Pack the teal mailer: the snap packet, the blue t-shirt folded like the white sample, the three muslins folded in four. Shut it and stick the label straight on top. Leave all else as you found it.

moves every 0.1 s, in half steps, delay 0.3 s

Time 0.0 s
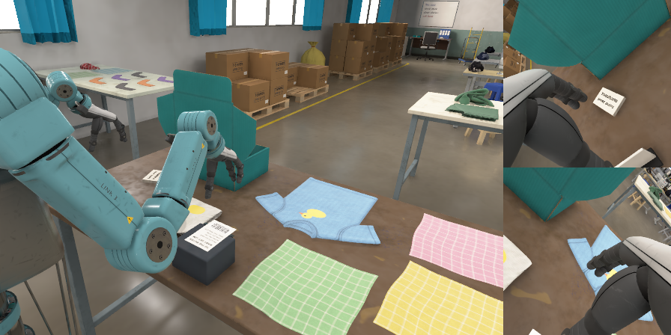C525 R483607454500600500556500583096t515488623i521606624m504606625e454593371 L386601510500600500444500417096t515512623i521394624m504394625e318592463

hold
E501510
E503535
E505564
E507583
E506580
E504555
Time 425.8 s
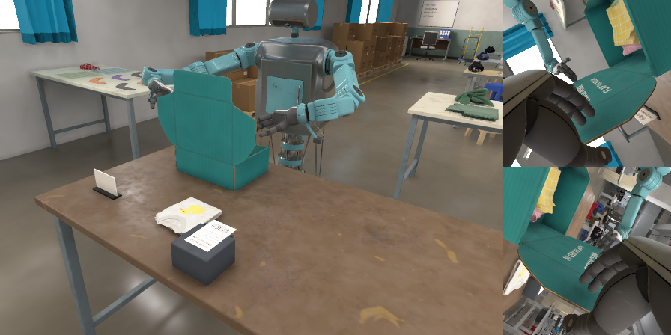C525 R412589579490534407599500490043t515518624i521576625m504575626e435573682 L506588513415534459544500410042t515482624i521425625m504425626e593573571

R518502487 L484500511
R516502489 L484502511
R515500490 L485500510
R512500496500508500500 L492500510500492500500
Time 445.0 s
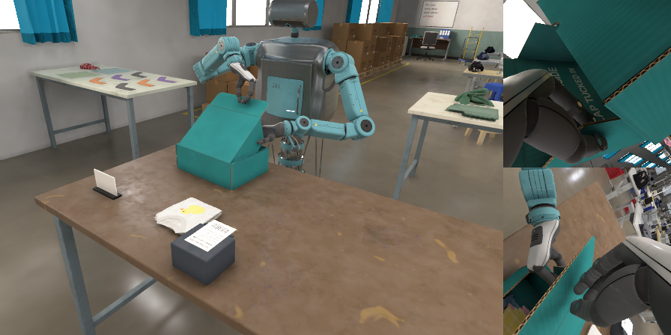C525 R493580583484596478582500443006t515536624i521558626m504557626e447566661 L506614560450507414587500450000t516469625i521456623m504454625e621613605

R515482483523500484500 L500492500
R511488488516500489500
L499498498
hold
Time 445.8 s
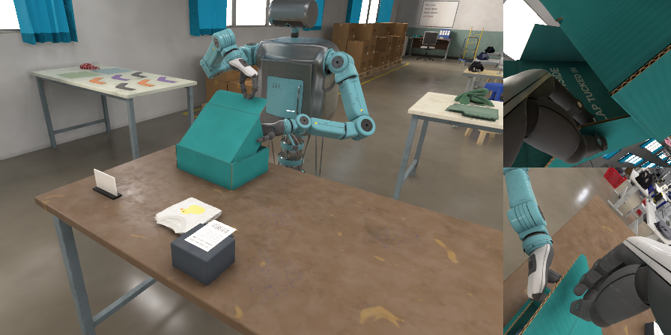C525 R498574579501600500582500442006t515536624i521557626m504557626e457558651 L506612560450507414587500450000t516469625i521456623m504454625e621612604

hold
L500498500
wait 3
R507502503495502503500 Lt499493498i499502499m500502499
R512504504493504507500 Lt500499500i500501500m500501500
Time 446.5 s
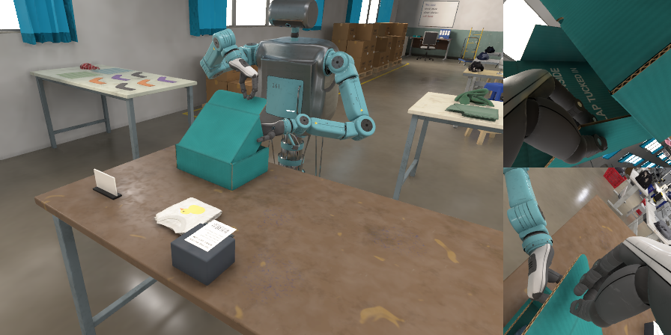C525 R498575579500600500582500442006t515536624i521557626m504557626e457559651 L506612560450507414587500450000t516469625i521456623m504454625e621612604

R516506506491506508500 Lt500501500i500499500m500499500
R515506504492506506500 Lt500501500i501498501m500498500
R509504503495504503500 L502500499t500502500i500498501m500497500
L503500498t500502500i500497501m500497500
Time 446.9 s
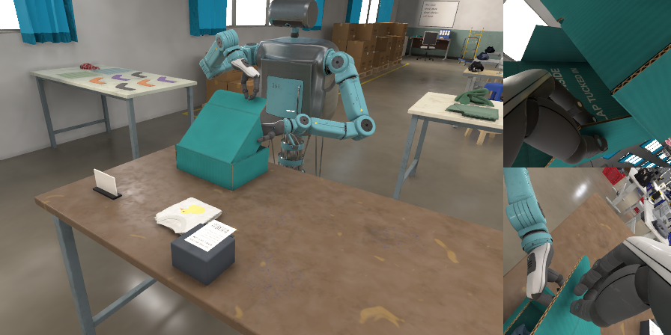C525 R499575580497600497581500441006t515536624i521557626m504557626e456559651 L506611560450506414587500450000t516470625i521456624m504454625e621612604

L505500497t500506499i500489501m500489500
Ri501501500 L504502495t500508499i500482502m500486500
L503512493507504495500t499505499i500481500m500486500
L500522493513506491500t499500500i500488500m500490500
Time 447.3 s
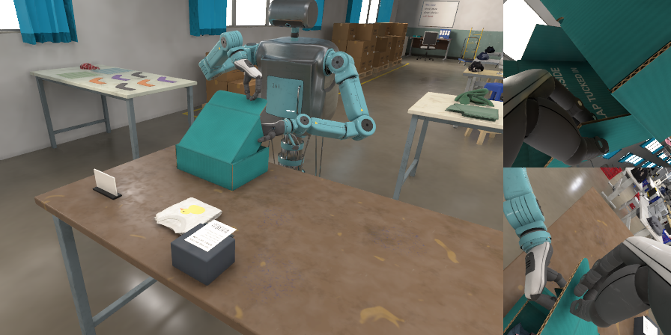C525 R501576580495600494579500439005t515536624i521556625m504557626e456560652 L507611559450506414587500450005t516473625i521453625m504451625e621612604

L499528491515506490500t499497500
L498528490516508489500t500495500
Ri500501500 L498528490518508490500
L499524491516506491500t500496500i499503500m500502500
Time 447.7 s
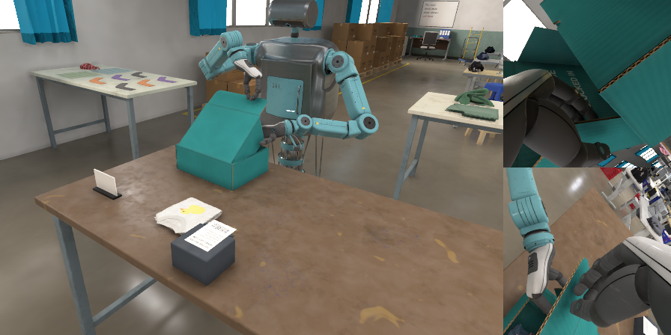C525 R501576580495600494579500439005t515536624i521556625m504557626e456560652 L507615558448513416585500448028t515478624i522434625m504435625e622609600

L496516498510504493500t500496500i499505500m500504500
L494506502t500496500i500505500
L495502503t500496500i500506500m500504500
Lt500497500i500506500m500504500
